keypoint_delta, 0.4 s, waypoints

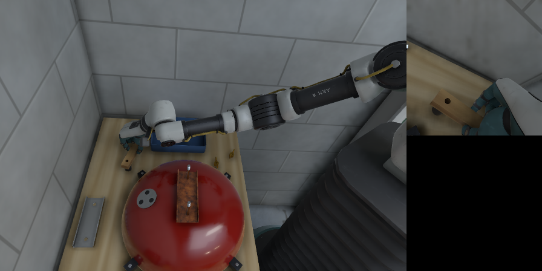R -168 755 585, 0 100 0, -97 0 23, 11, tips 16 27 124, 16 63 126, 7 45 63, -10 43 56, -22 42 51. Base. Camera 808, 8 74 66, 99 -11 0

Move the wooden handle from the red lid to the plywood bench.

R500512500489500503511500497t501515496i502484494m500499500r500500500l501499500 B500501500
